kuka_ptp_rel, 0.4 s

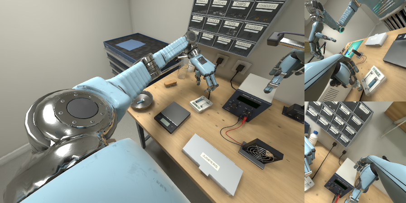R joints 84 40 -46 104 45 -99 66, 598 -16 274, 0 0 -100, 100 0 0, 108, tips 16 23 126, 25 155 127, 7 155 127, -11 156 122, -28 156 103. L joints 67 44 -26 44 105 -98 -99, 600 186 126, 20 -9 -98, 26 97 -3, 45, tips 16 -58 130, 26 -120 128, 7 -120 128, -10 -63 70, -21 -61 61. Torso joints 389. Camera 100 58 485, 45 49 -75, 73 -68 0

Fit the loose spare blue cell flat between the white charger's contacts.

R: PTP_REL {A1 0.00, A2 0.01, A3 0.01, A4 0.05, A5 0.00, A6 -0.03, A7 0.02}
L: PTP_REL {A1 -0.13, A2 0.23, A3 0.19, A4 0.51, A5 0.06, A6 -0.12, A7 0.34}
L: GRIP(46.2)
L: SET_thumb({thumb_x -0.5, thumb_y 0.6, thumb_z -0.3})
